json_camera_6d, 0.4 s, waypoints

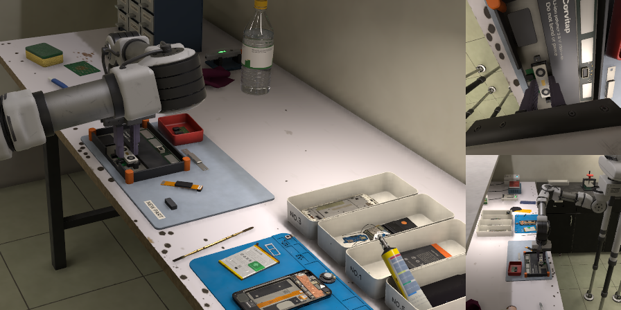R -221 -11 1623, -4 89 46, 87 -19 45, 21. Camera 1596, 5 -88 -47
{"arm": {"position": [-0.221, -0.011, 1.623], "rotation": [-0.492, -0.422, 0.761, 0.870, -0.194, 0.454], "gripper": 0.021}}

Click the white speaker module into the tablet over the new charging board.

{"arm": {"position": [-0.221, -0.013, 1.622], "rotation": [-0.492, -0.423, 0.761, 0.870, -0.194, 0.454], "gripper": 0.000}}
